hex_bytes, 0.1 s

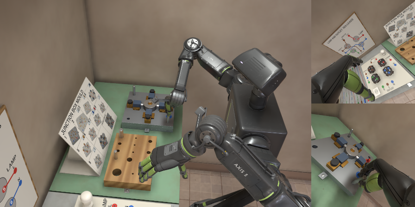R 100 1058 1219, -1 100 5, -10 -5 99, 7, tips 13 35 124, 23 58 125, 6 58 125, -10 43 56, -22 41 51. L 45 703 544, 0 100 0, 100 0 -9, 96, tips 15 12 123, 21 -106 124, 4 -106 125, -13 -107 122, -28 -104 102. Base. Camera 1173, 2 63 77, 100 -3 0

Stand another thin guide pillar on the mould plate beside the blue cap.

805801844800800800FFF8167FC802800800800800800800800800800800800800800800800800800800000800800800800800800800800800800800800800800800800800800
